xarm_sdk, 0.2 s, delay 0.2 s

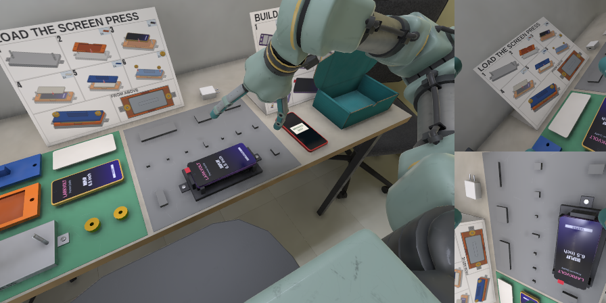R 431 -261 986, 50 1 -86, -76 49 -43, 142, tips 0 -82 146, 71 41 147, -71 41 146. L 503 276 1045, 75 -66 -6, -66 -75 -1, 142, tips 0 82 147, 71 -41 147, -71 -41 147. Base. Head -27 49. Camera 93 -35 1288, 58 -30 -76, -45 -89 0
right.set_servo_cartesian([430.9, -261.5, 986.1, -153.3, 14.6, -115.4])
right.set_gripper_position(850)
right.move_thumb(0.0, -82.2, 146.4)
right.move_index(71.2, 40.9, 146.5)
right.move_middle(-71.4, 41.1, 146.5)
left.set_servo_cartesian([503.1, 276.2, 1045.0, -172.0, -86.5, -49.5])
left.set_gripper_position(850)
left.move_thumb(0.0, 82.0, 146.6)
left.move_index(71.1, -41.0, 146.5)
left.move_middle(-71.1, -41.0, 146.5)
base.move(0.0, 0.0, 0.0)
head.move(-27.1, 49.0)

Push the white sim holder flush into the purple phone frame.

right.set_servo_cartesian([430.0, -260.0, 986.3, -153.3, 14.7, -115.4])
right.move_thumb(0.0, -82.1, 146.5)
right.move_index(71.0, 41.4, 147.0)
right.move_middle(-71.2, 41.1, 146.5)
left.set_servo_cartesian([502.9, 276.3, 1045.1, -171.4, -86.5, -50.1])
base.move(0.1, 0.2, 0.0)
